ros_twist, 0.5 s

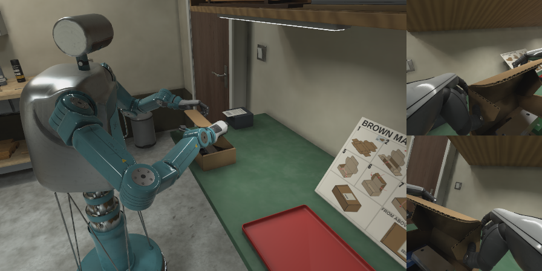R 534 -53 984, 16 65 -75, 83 32 46, 13, tips 16 28 106, 17 67 107, 7 44 66. L 499 126 984, 41 -53 -74, -89 -4 -46, 7, tips 17 -32 105, 18 -64 107, 6 -44 65. Base. Camera 341 -1019 1496, 12 88 -46, 99 -16 -5

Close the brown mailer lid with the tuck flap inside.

right_twist: {linear: {x: -0.019, y: -0.003, z: -0.037}, angular: {x: 0.02, y: -0.10, z: -0.01}}
right_gripper: {position: 0.013}
right_thumb: {thumb_x: 0.000, thumb_y: 0.000, thumb_z: 0.000}
right_index: {index_x: 0.000, index_y: 0.000, index_z: 0.000}
right_middle: {middle_x: 0.000, middle_y: -0.002, middle_z: 0.007}
left_twist: {linear: {x: -0.020, y: -0.004, z: -0.035}, angular: {x: 0.03, y: -0.09, z: 0.01}}
left_gripper: {position: 0.009}
left_thumb: {thumb_x: 0.000, thumb_y: 0.002, thumb_z: 0.000}
left_index: {index_x: -0.002, index_y: -0.004, index_z: 0.001}
left_middle: {middle_x: 0.000, middle_y: 0.002, middle_z: 0.011}
cmd_vel: {linear: {x: 0.000, y: 0.000}, angular: {z: 0.000}}
